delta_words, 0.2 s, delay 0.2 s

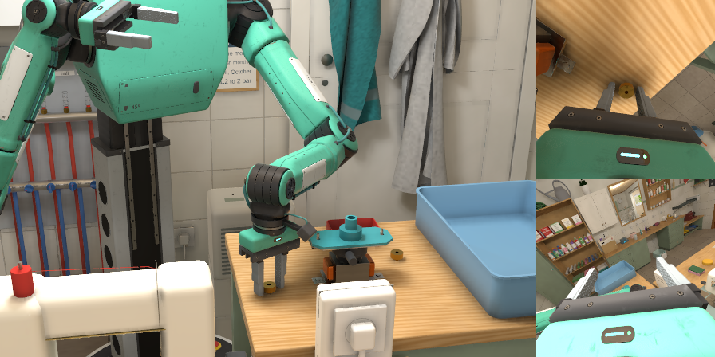R -187 229 1272, 96 7 -26, -27 17 -95, 110. L 1 719 1258, -1 100 0, -80 -1 -60, 39. Base. Camera 733, 0 37 93, 100 0 0

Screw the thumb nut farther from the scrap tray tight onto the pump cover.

R right 0 tipaway 0 L near 1 close 39 B500500500
